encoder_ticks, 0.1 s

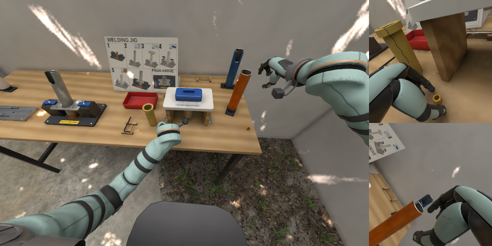R joints 49 63 -18 123 65 -85 64, 556 -233 1091, 47 1 -88, 86 24 45, 24, tips 12 14 104, 13 65 105, 5 36 63. L joints 26 10 -32 112 22 -127 140, 488 114 837, 36 -23 -91, -55 -83 -1, 17, tips 13 -19 105, 13 -60 106, 6 -37 62. Torso joints 235. Base. Head 5 45. Camera 144 5 1352, 61 6 -79, 8 -100 -1
2603,2763,1839,3450,2785,1078,2772,24,12,14,104,13,65,105,5,36,63,2343,2158,1688,3326,2298,607,3644,17,13,-19,105,13,-60,106,6,-37,62,235,0,0,2048,2100,2557

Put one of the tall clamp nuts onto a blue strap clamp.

2603,2763,1838,3450,2785,1078,2772,24,13,13,104,12,66,105,5,37,62,2343,2161,1686,3319,2296,617,3645,16,13,-19,105,13,-59,106,6,-36,62,235,0,0,2048,2099,2558
